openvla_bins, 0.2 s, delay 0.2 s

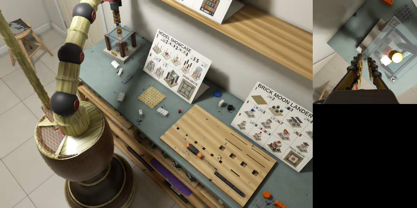R -269 -566 1779, 1 58 81, 11 81 -58, 15. Base. Camera 1298, -1 -59 -81

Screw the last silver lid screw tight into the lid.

130 129 127 127 75 54 28 128 128 128
